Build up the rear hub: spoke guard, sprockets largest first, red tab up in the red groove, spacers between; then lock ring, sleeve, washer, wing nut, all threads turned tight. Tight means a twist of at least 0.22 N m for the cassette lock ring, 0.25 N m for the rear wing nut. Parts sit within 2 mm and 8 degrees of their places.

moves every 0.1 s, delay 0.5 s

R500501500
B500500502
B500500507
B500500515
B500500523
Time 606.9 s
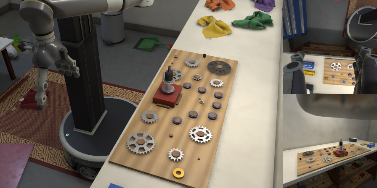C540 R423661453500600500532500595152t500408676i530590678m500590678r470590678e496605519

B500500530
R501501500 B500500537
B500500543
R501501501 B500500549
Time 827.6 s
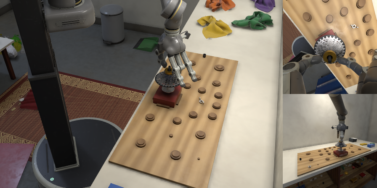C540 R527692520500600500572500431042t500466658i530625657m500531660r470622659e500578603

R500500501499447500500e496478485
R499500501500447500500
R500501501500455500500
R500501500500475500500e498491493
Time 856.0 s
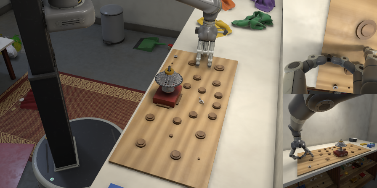C540 R583723605500600500479500402010t500479657i530606671m500513660r470602673e488626621

R474478461i500498501e497478506
R474479461e498478504
R474479461e499480502
R475479460e502481499
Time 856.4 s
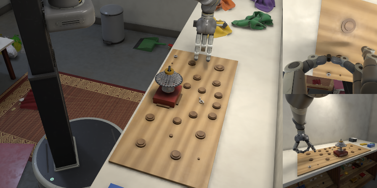C540 R576709595501600500479500402010t500479657i530600674m500513660r470598675e484617627

R475480460t500505498i500499500
R475480460
R475479460
R474479460t500506498i500497501m500492497e508478490
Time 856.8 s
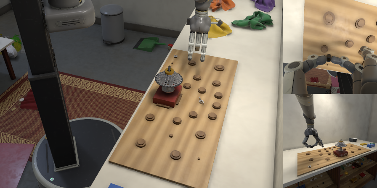C540 R564699578501600500479500402010t500480657i530598675m500513660r470595676e482607630

R474479460e508481490
R474479461
R475479461t500505498m500493497
R475481461t500504498m500495497
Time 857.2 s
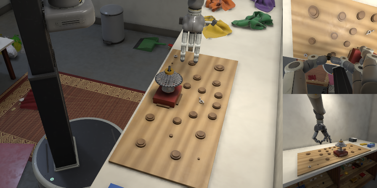C540 R553689560501600500479500402008t500480657i530597675m500511660r470595676e484597628

R475483461t500503498i500503499m500496497r500502499
R476490464t500502498i500506497m500497498r500506497e512487481
R479499469t500502499i500510495m500498499r500510495e512495482
R485510477i500511494r500511494e511502486
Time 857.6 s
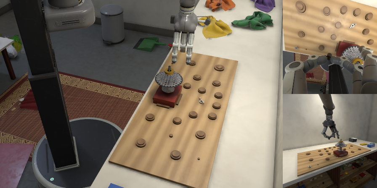C540 R541679543501600500479500402008t500481658i530595676m500511661r470595676e488588622

R490520484t500503498m500497498e511511489
R494523491e508514494
R497520497i500501499m500496498r500501499e505514497
R499513500t500504498i500499500m500495498
